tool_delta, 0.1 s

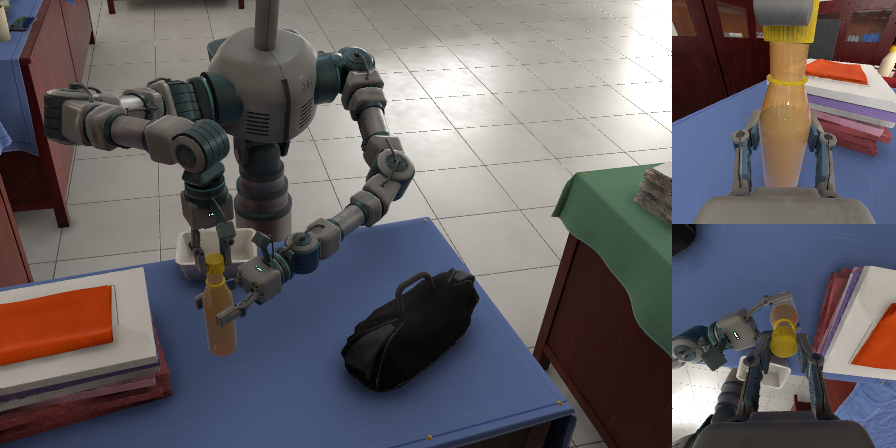R -186 710 873, 1 100 0, -87 1 -49, 32. L -193 817 862, -70 5 -71, -71 1 70, 52. Base. Camera 922, 2 59 81, 100 -3 0

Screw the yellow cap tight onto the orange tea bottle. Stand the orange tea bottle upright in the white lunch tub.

R500500505500500500490 L499500500500500500490 B500500500
